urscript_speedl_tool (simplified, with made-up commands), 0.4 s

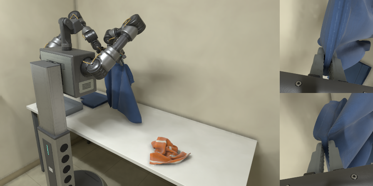R -133 372 1624, 27 76 59, -43 64 -63, 11. L -244 382 1701, 45 76 47, -43 64 -63, 11. Base. Camera 850, 1 36 93, 100 -4 0

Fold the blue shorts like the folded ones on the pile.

right: speedl(in_tool([0.000, 0.000, 0.000, 0.00, 0.00, 0.00]), a=5)
right: rq_move(242)
left: speedl(in_tool([0.000, 0.000, 0.000, 0.00, 0.00, 0.00]), a=5)
left: rq_move(242)
set_base([0.000, 0.000, 0.000])
